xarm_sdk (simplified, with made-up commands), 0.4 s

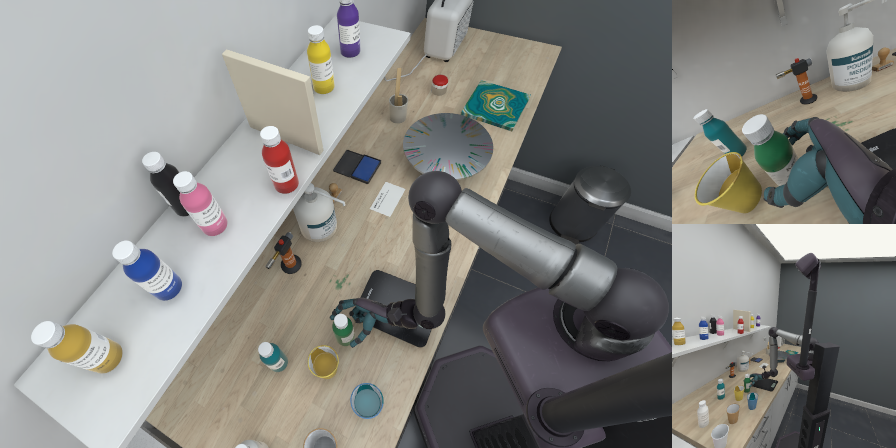R 278 449 984, -25 81 -53, 96 30 0, 74, tips 15 2 124, 24 91 125, 7 91 125, -10 40 66, -21 39 60. Camera -41 457 2036, 52 -6 -85, -28 -96 -10
arm.set_servo_cartesian([277.5, 448.6, 983.7, -179.8, -58.1, 107.0])
arm.set_gripper_position(656)
arm.move_thumb(15.1, 2.1, 124.1)
arm.move_index(23.8, 91.1, 125.5)
arm.move_middle(6.7, 91.2, 125.2)
arm.move_ring(-10.1, 40.2, 65.9)
arm.move_little(-21.0, 38.6, 59.7)

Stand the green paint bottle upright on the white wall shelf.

arm.set_servo_cartesian([276.5, 451.9, 982.1, -179.8, -58.0, 106.9])
arm.set_gripper_position(595)
arm.move_thumb(15.1, 9.1, 124.1)
arm.move_index(23.8, 86.1, 125.5)
arm.move_middle(6.7, 86.2, 125.2)
arm.move_ring(-10.2, 40.4, 65.7)
arm.move_little(-20.6, 38.6, 59.7)
